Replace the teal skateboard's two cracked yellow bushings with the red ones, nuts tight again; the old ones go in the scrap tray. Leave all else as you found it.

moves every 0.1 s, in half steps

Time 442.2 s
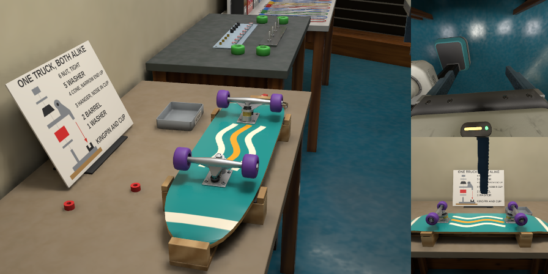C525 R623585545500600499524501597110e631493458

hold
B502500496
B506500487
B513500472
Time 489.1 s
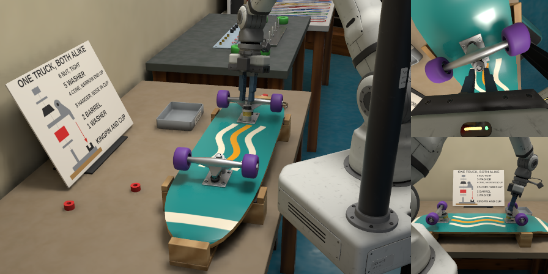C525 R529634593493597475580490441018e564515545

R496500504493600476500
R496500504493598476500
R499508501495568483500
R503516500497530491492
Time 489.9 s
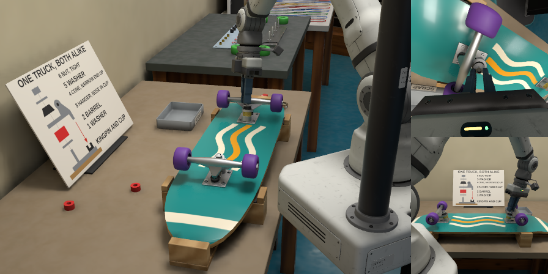C525 R529636594493597475525478406013e563516546

R501502499504464510496
R503502497505420520505
R504502496507392527500
R504502496510382530500
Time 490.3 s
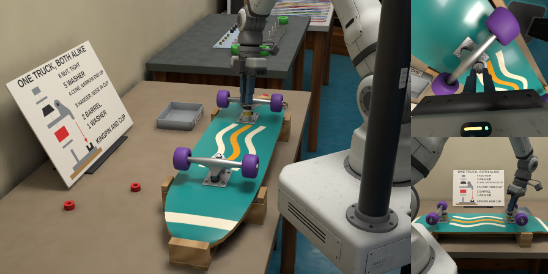C525 R529636593493597475557483420013e564516546

R506502497510382530500
R506504497511382528500
R506504500511382528500
R506504500511382528500
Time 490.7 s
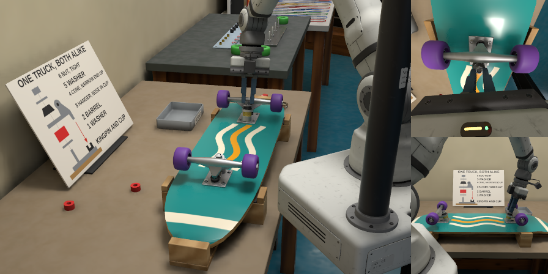C525 R530636593493597475600507496013e564515545

R506504503508382528500
R506504503510384527500
R503504503508418520500
R501504501504462510500
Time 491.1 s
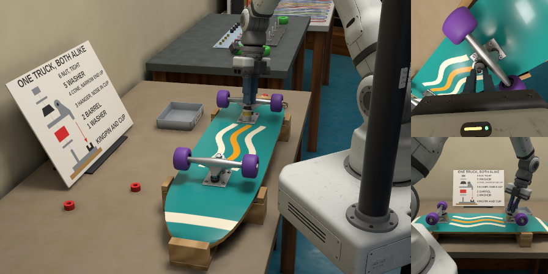C525 R531636593493597475577521560013e565515546

hold
hold
R500500500500500500500
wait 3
R500500500500500500510
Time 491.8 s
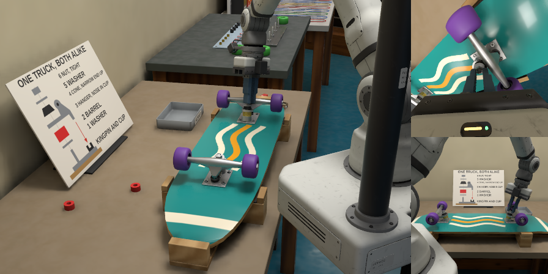C525 R531636593492597475572523566013e565515546

R500500500500500500505
hold
R501496501500518494500
R500488500496548487500
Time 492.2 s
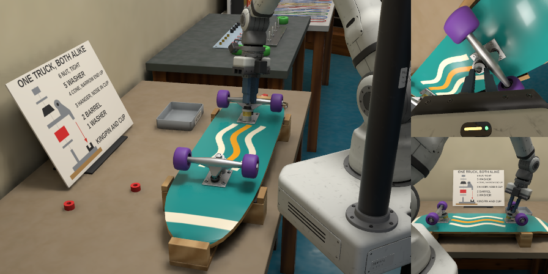C525 R531635593493597475578521560018e565515545

R499486499495576480500
R496492499492592477500
R493498498493598476500
R493500498492598474500
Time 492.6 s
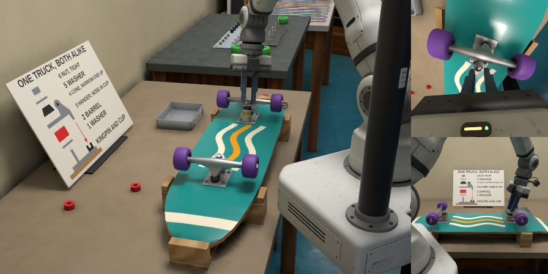C525 R530634593493597476600507500018e565514545

R494498500492598474500
R496500501490600476500
R494500503493600476500
R496500504493600476500
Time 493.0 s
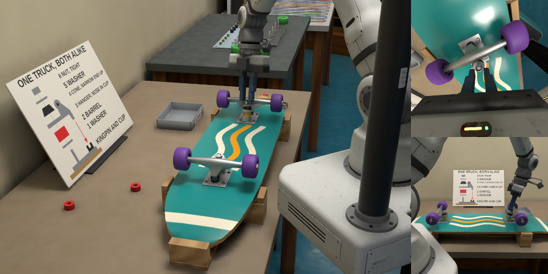C525 R529634593493597475576489436018e564515545

R494500506493598476500
R497502506492598477500
R500506503493576482500
R501512499496538490492
